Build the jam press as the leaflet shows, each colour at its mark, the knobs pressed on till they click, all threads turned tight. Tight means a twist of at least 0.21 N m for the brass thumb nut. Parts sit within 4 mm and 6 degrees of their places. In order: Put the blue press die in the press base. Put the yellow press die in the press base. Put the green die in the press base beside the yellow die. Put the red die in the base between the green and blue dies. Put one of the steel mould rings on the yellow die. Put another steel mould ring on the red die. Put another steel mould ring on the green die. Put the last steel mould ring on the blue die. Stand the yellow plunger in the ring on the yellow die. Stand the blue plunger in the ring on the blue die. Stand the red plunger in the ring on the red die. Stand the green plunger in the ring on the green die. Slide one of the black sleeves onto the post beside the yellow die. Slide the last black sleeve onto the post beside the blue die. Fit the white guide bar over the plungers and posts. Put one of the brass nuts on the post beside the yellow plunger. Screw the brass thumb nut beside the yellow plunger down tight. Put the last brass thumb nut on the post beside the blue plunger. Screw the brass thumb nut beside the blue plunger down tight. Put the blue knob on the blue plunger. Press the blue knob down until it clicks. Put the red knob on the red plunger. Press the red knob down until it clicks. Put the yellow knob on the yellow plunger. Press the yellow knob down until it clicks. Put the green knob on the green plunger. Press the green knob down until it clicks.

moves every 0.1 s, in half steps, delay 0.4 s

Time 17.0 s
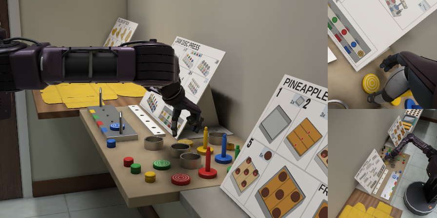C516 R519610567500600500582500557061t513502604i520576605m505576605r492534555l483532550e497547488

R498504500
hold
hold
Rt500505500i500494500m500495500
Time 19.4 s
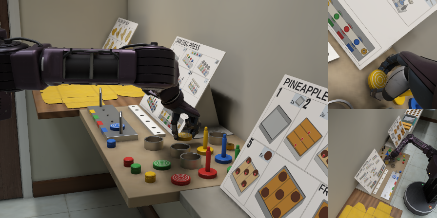C516 R517611568500600500583500556040t513512604i520564605m505565605r492534551l483533546e497548489

R409500575e485474604
R413498581t502524495r499501499l500501499e475460610
R417500583e463458614
R419498585e453464614
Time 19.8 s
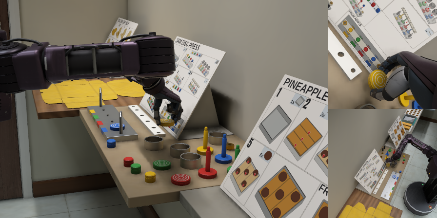C516 R502604578500600500583500556040t513512604i521564605m505565606r492534549l482533544e497544500

R423498587e445472610
R425500587r500501499e439478601
R427498589e435488595
R427498591
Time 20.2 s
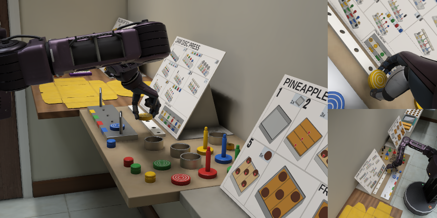C516 R486604593500600500583500556040t513512604i521564605m505565606r491534548l482534543e492538521

R429500591
R427502591
R427504593
R431508587e427554563
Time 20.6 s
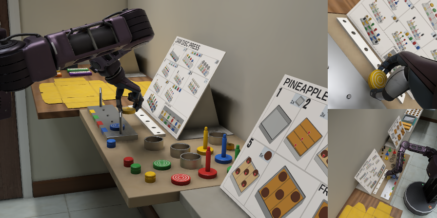C516 R472604610500600499583500556040t513512604i521564605m505565606r491535547l482535543e481533541

R439514579e430566555
R455518558e446564538
R472522536e462550524
R486518516
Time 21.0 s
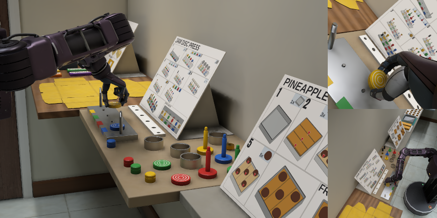C516 R458605628500600499583501556040t513512604i521564605m505565606r491535547l482535543e467538557

R496512506t503524495r500501500l500501500
hold
hold
R498498498
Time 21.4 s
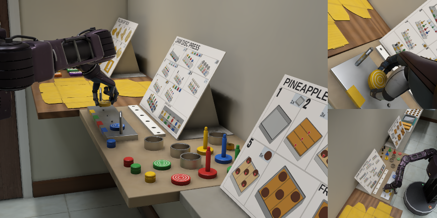C516 R449608640500600499583501556040t513512604i521564605m505565606r491535547l482535543e455549565

hold
R498502498
R498506500
R498510500e502524496
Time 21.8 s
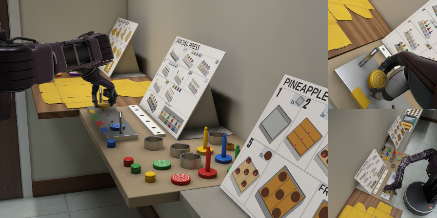C516 R449610641500600500583500556040t514512604i521564605m505565606r492536547l482535543e454551566

R498510500
R500512498
R500512498
hold
hold
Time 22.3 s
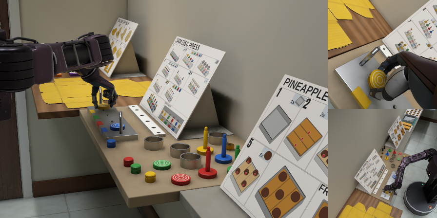C516 R448611641500600500583500556040t514512604i521564605m505565606r491536547l482535543e454553566

hold
hold
hold
R498500498
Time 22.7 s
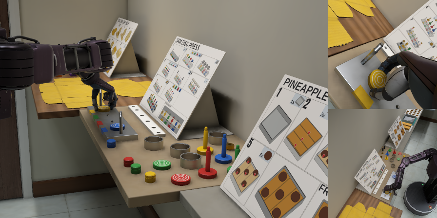C516 R449613641500600500583500556040t514512604i521564605m505565605r492536547l482535543e454555566

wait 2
R500500498t500513498i499494499m500494498
R500498498t499500500i500499500m500499500
Rt500498500i500502500m500502500
R498494498t500496500i500504500m500504500
R498480498t500491500i500511500m500511500r500500501l500500501
R500466494500498500500r500500503l500498504
R504452478500496500500t499496500i499506500m500506500r500499503l500499503
R512450454500494500500r500498505l501498504
R523456426500492500500r500499503l501499503
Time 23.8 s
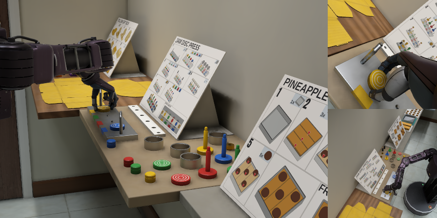C516 R449613641500600500583500556045t514509605i521566605m505567606r492536547l482535543e455555565

R529468404500490500500t500501500r500500503e577414437
R533480390500488500500r500500502e567392431
R533488384498490500500l500500501e555390424
R533494384498490500500r500500501l500500501e545412424
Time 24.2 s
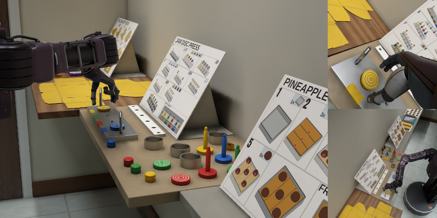C516 R450605637500600500582500558061t513502605i520575606m505576606r492535551l482534547e461550562

R535498384498490500500r500500501e547434416
R537498386498490502500e553462408
R539500386496490502500r500499501e557482401
R541500390498488500500e557502393
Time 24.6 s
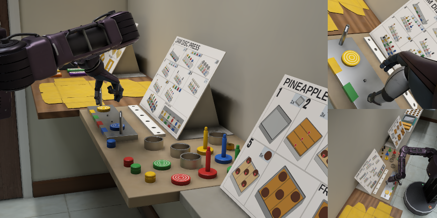C516 R456601618501600501577499564060t513503605i520576606m505576606r492534554l482533549e474533550

R543500390498488500500
R547500392498490500500
R549498392498490500500
R551500394498490500500e527532350
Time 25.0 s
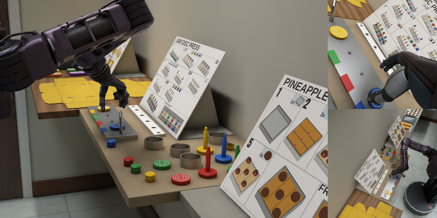C516 R463600596500600501573499569060t513503605i520576606m505576606r492534555l482533550e484525532

R553500396498488500500e517554334
R555500398498488500500e502574326
R557500401500488500500e480584328
R559500401500490500500e459580334
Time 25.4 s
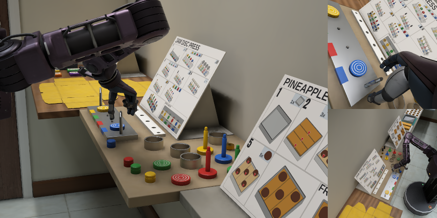C516 R472600575500600500567500574060t513503605i520576606m505576606r492534556l482533550e493527508

R561502401500490498500
R563506401498490498500
R561512405498490500500
R555520414498490500500e431552413
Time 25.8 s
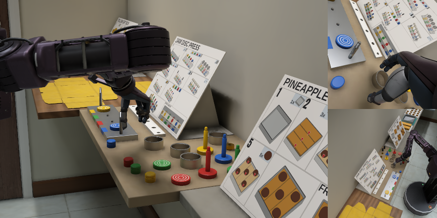C516 R483600555500600500561500579060t513503605i520576606m505576606r492534556l482533550e494539476

R547526428500490500500
R530530452
R516528474498496498500
R506520492498498498500
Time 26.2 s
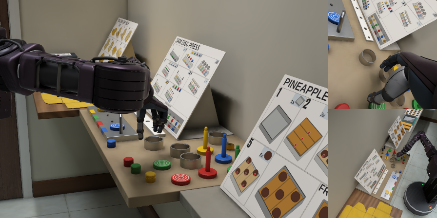C516 R495601536500600500556500583060t513503605i520576606m505576606r492534556l482533550e481551449

hold
hold
hold
hold
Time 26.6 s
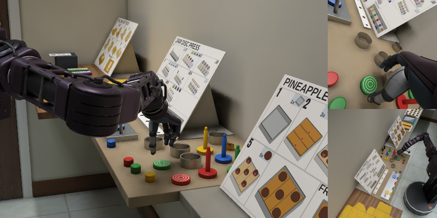C516 R502607525500600500552500586060t513503605i520576606m505576606r492534556l482533550e473557441

hold
R498498504
R498498506
hold
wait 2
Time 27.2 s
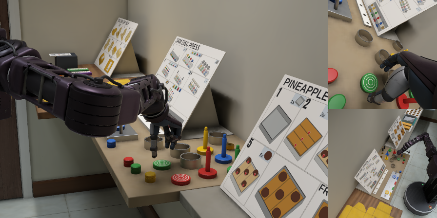C516 R502608525500600500551500586060t513503605i520576606m505576606r492534556l482533550e473557441

R500512502
R498524502
R498536502
R498540502
R498536502
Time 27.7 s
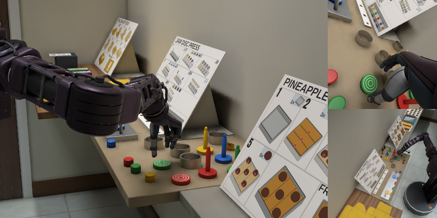C516 R502608526500600500551500586060t513503605i520576606m505576606r492534556l482533550e474557441

R500528502e508490506
R498516500
hold
hold
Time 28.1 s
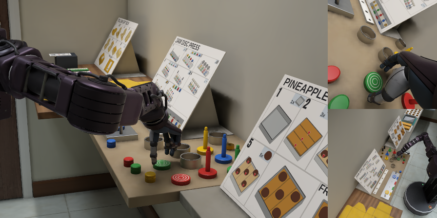C516 R502614526500600500551500586060t513503605i520576606m505576606r492534556l482533550e475556442

hold
R500500502
Rt500505500i500496500m500495500
R500498504
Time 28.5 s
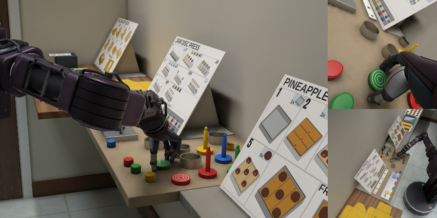C516 R502617526500600500551500586060t513503605i520576606m505576606r492534556l482533550e476555443

Ri500496500m500495500
Rt500504500i500496500m500495500
Rt500504500i500496500m500495500
Rt500504500i500496500m500495500
Rt500504500i500495500m500494500
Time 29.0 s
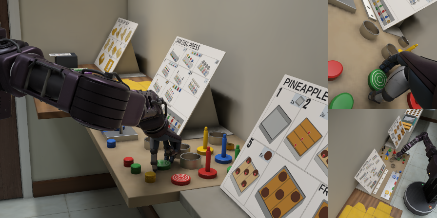C516 R502617526501600500551500586053t513507605i520572606m505572606r492534556l482533550e476555443

Rt499500500i500495500m500497500
Rt500499500i500495500m500500499
Rt500509499i500497499m500496498r500500499
Rt501519498i499495499m500492498r500500498l500500498
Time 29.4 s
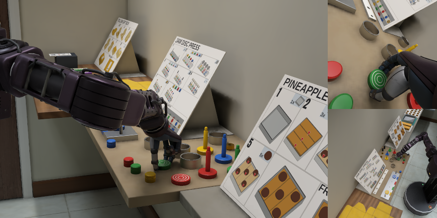C516 R502617526501600500551500586044t513510605i520567606m505567606r492534556l482533550e476555443

Rt502526495i499491498m500489497r500500497l501500498
R498492502t502523495i499490498
R498476502t502523495i499488498m500487497r500500498l501500498
R498460516r500500498
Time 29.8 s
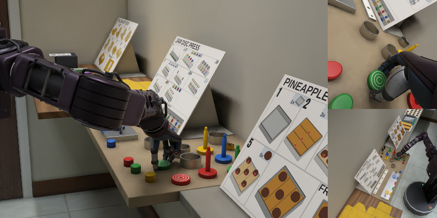C516 R502617526501600500551500586042t513510605i520565605m505565605r492534555l482533550e476555443

R496454542500502500500r500500498l500500498
R495460574500504500500
R495472600500504500500r500500498l500500498
R493482618500504500500
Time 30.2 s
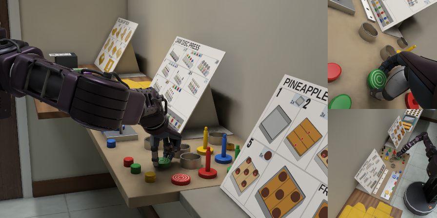C516 R502615526501600500551500586040t513512605i520565605m505564605r492533552l483533547e475555443

R491492624500506500500
R485496626500506500500r500501498l500501499
R477500622500506500500
R467500618
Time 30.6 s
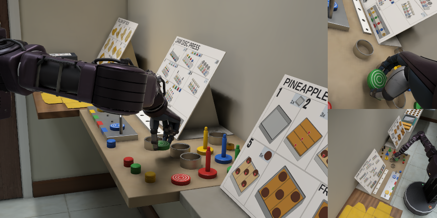C516 R502608540500600500553500585040t513512605i520565605m506564605r492533550l482533545e483551452

R457498618502504500500e517482632
R447498614502506500500
R439498609
R433500601500506498500r500501499l500501499
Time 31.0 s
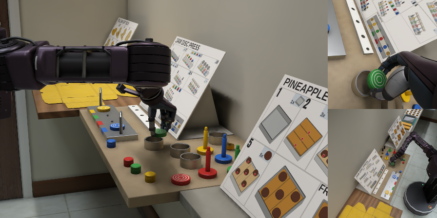C516 R499607564500600499557501582040t513512605i520565605m506564605r492534548l482534544e495545477

R427500595e479498616
R421498593502506500500e469502618
R415498591502504500500e461500612
R413500589502506500500r499501500
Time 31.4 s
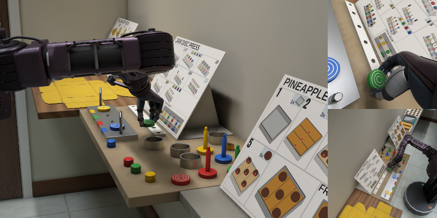C516 R489607586500600499559501581040t513512605i520565605m506564605r492534548l482534544e497542503

R411500589
R415500585500504500500
R421504579500504500500e437510589
R437506561e445510570
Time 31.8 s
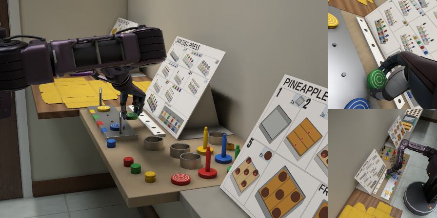C516 R474608604500600500562500579040t513512605i520565605m506564605r492535547l482535543e491543525

R458510542502504498500e462508544
R478510520
R490506508
hold
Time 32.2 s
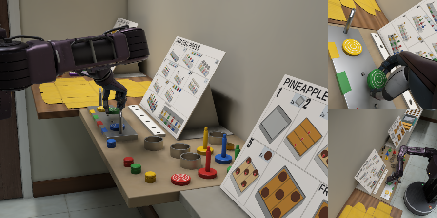C516 R459608620500600499564501577040t513512605i520565605m506564605r491536547l482535543e480545545

R498498500
hold
hold
hold
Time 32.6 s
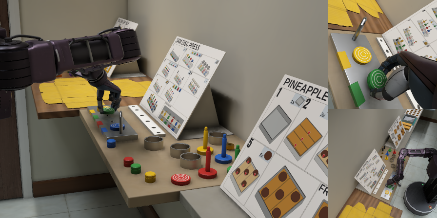C516 R455610624500600500566500576040t513512605i520565605m506564605r491536547l482535543e474546551

R498498496
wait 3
R498502498
R500506498
R500512498
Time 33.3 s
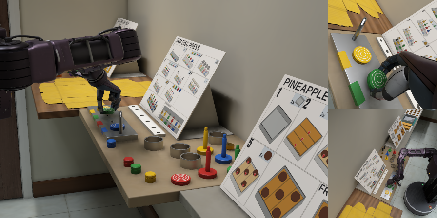C516 R455610624500600500565500576040t513512605i520565605m506564605r491536547l482535543e475546551

R500512498
R498512498
R496510500
R498506500
hold
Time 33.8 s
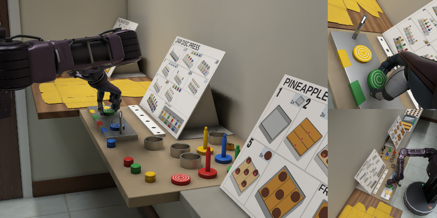C516 R455611624500600500565500576040t513512605i520565605m506564605r491536547l482535543e475547551

hold
Rt501512498i499494499m500493498
R498498500t499500500i500499500m500499500
Rt500498500i500502500m500502500
R498494498t500497500i500505500m500504500
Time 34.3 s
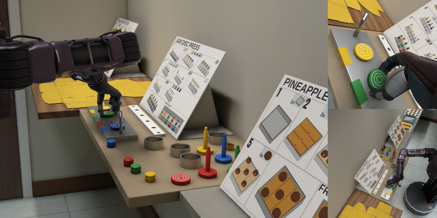C516 R455613624500600500565500576040t513512605i520565605m506564605r491536547l482535543e475548551

R498480498t500492500i500511500m500512500r500500501l500500501
R500464494i500509500r500499504l501498502
R506452476500498500500t499495500i500505500m500507500r500499503l500498504e518458476
R514450450t499499500m500501500r500499505l500499503e528440460
R525456420500496500500r500499504l501499503e543436436
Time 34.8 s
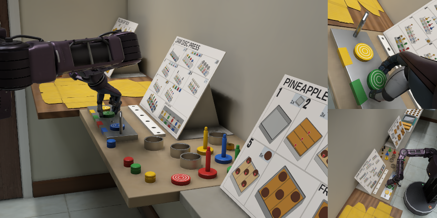C516 R455612624500600500565500576047t513508605i520569605m506567605r491536547l482535543e475548551

R531468398500496500500t500501500r500499504l501500503e549444420
R537482384498496500500r500500502l500500503e551448404
R537490382498496500500e547464400
R537496382498496500500r500500501l500500501e547482390
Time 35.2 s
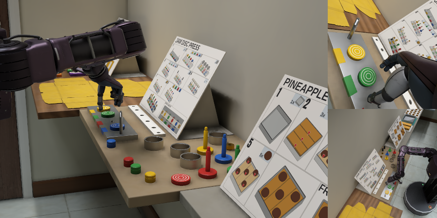C516 R457604618500600500565500576061t513502605i520576605m506576605r491534552l482533546e478541547

R537498384498496500500e543498384
R541500384498496500500
R543500386498494500500
R547500386
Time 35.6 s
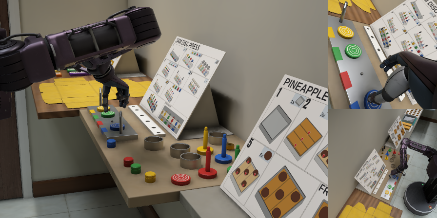C516 R464600596500600501562499578060t513503605i520576605m506576605r491534555l482533550e487532530

R549500386498496500500
R549498390498496500500
R551498390498496500500e473554334
R553500394498496500500
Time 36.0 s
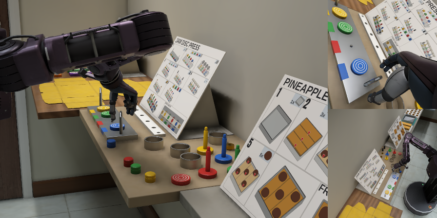C516 R473600574500600500560499580060t513503605i520576605m506576605r491534556l482533550e495533506

R559500395500496500500
R561500397500496500500
R563500397498496500500
R565500397498496500500
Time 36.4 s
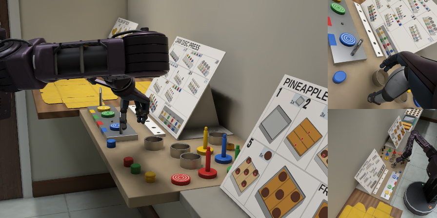C516 R483600553500600500558500582060t513503605i520576605m506576605r491534556l482533550e494539476

R565502401498494498500
R567506399
R565512401498496498500
R561520411498496500500
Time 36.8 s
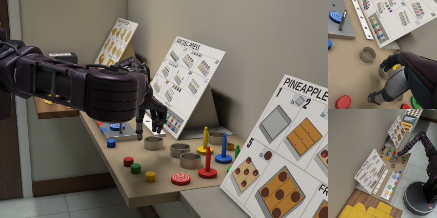C516 R494600533500600500555500583060t513503605i520576605m506576605r491534556l482533550e480553448

R553526422498496500500e464514478
R534530448e478512488
R520530472e488510494
R508520490500498498500
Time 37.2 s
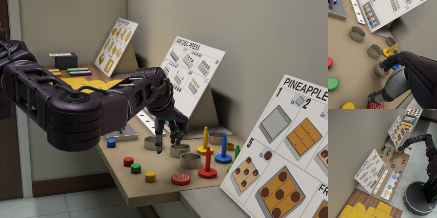C516 R507602513500600500553500585060t513503605i520576605m506576605r491534556l482533550e466561435

hold
hold
hold
hold
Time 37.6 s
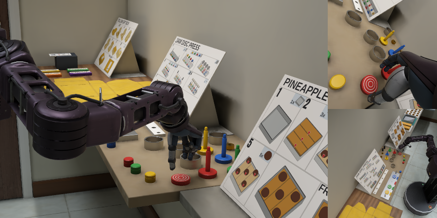C516 R514607504500600500552500586060t513503605i520576605m506576605r491534556l482533550e461563432

hold
R500500504
R500500506
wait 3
R498510502
